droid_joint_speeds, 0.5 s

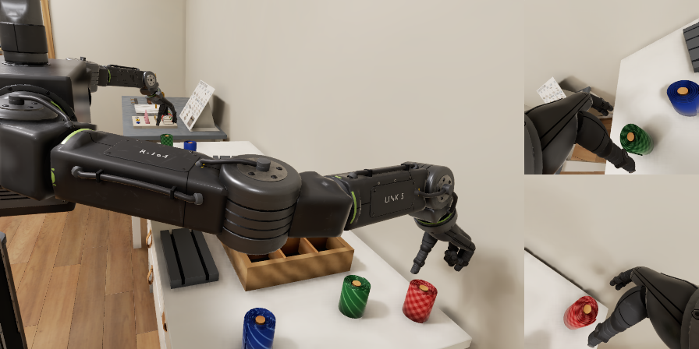R joints 83 36 -82 47 71 -53 21, 727 -334 124, 0 0 -100, 100 -9 0, 78, tips 13 -6 105, 20 85 105, 5 85 105, -9 34 56, -18 33 50. L joints 90 93 -99 52 101 -46 -10, 365 777 128, 0 0 -100, -82 -58 0, 78, tips 12 6 105, 20 -85 105, 6 -84 106, -9 -34 55, -18 -33 50. Torso joints 721. Base. Camera 199 -704 488, 36 86 -36, 93 -36 9

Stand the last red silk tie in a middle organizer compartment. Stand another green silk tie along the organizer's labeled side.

[0.00, 0.00, 0.00, -0.01, 0.01, 0.00, -0.01, 0.03, 0.000, 0.000, 0.000, 0.000, 0.000, 0.000, 0.000, 0.000, 0.000, 0.000, 0.000, 0.000, 0.000, 0.000, 0.000, 0.00, 0.01, 0.01, 0.02, -0.03, 0.00, 0.02, 0.03, 0.000, 0.000, 0.000, 0.000, 0.000, 0.000, 0.000, 0.000, 0.000, 0.000, 0.000, 0.000, 0.000, 0.000, 0.000, 0.000, 0.000, 0.002, 0.000]
